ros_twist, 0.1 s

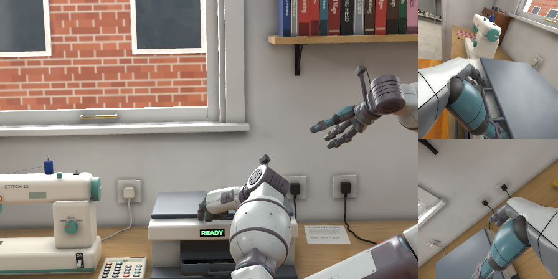R 743 -202 394, 78 42 -47, 25 -89 -37, 119, tips 21 -14 152, 30 130 154, 6 130 155. L 890 76 180, 51 -54 -67, -73 -69 0, 71, tips 24 4 153, 23 -120 155, 8 -54 93. Camera -418 1460 734, 69 -70 -17, -72 -70 -2

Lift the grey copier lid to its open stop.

right_twist: {linear: {x: 0.000, y: 0.000, z: 0.000}, angular: {x: 0.00, y: 0.00, z: 0.00}}
right_gripper: {position: 0.119}
right_thumb: {thumb_x: 0.000, thumb_y: 0.000, thumb_z: 0.000}
right_index: {index_x: 0.000, index_y: 0.000, index_z: 0.000}
right_middle: {middle_x: 0.000, middle_y: 0.000, middle_z: 0.000}
left_twist: {linear: {x: 0.000, y: -0.001, z: 0.000}, angular: {x: 0.00, y: 0.00, z: 0.00}}
left_gripper: {position: 0.063}
left_thumb: {thumb_x: 0.010, thumb_y: -0.030, thumb_z: 0.000}
left_index: {index_x: 0.010, index_y: 0.030, index_z: 0.000}
left_middle: {middle_x: 0.000, middle_y: 0.000, middle_z: 0.000}
